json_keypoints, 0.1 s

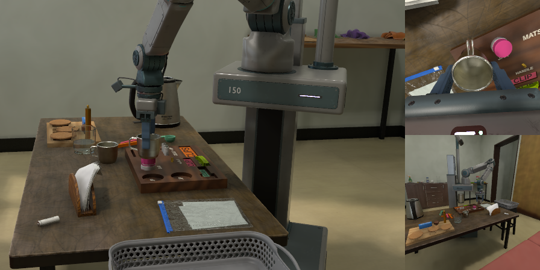R 256 -279 131, 0 0 -100, -98 -19 0, 63. Base. Camera 1535 202 512, -94 -24 -26, -26 96 4
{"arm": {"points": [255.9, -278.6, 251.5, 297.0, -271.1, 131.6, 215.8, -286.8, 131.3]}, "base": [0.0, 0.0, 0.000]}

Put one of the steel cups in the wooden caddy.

{"arm": {"points": [256.9, -264.4, 222.6, 295.0, -254.5, 102.7, 219.7, -274.4, 102.4]}, "base": [-0.2, 0.0, 0.000]}
